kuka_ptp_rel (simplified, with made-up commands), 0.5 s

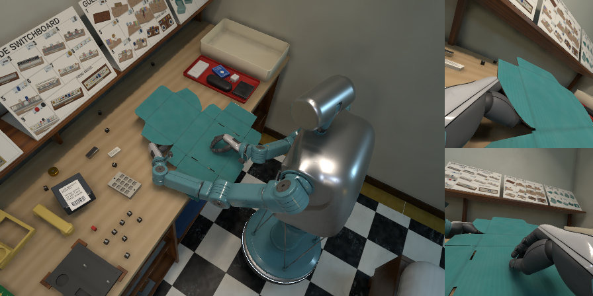R joints 24 6 -60 111 -52 -71 101, 498 31 826, 66 40 -64, 74 -49 46, 3, tips 16 37 125, 21 55 126, 4 57 126. L joints 56 3 11 43 69 -60 -8, 709 118 826, 3 -94 -34, -100 -2 -3, 4, tips 15 -37 124, 21 -56 125, 4 -57 126. Torso joints 215. Base. Camera 121 792 2017, 23 -53 -81, -86 -50 8

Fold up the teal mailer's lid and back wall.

R: PTP_REL {A1 -0.54, A2 0.40, A3 -0.22, A4 -2.14, A5 -1.18, A6 1.54, A7 2.46}
R: GRIP(0.0)
R: SET_thumb({thumb_x 4.6, thumb_y 30.5, thumb_z -14.4})
R: SET_index({index_x -1.9, index_y -21.3, index_z -9.9})
R: SET_middle({middle_x 0.7, middle_y -10.6, middle_z -5.6})
L: PTP_REL {A1 0.07, A2 0.00, A3 -0.06, A4 0.03, A5 -0.03, A6 0.02, A7 0.10}
L: GRIP(4.0)
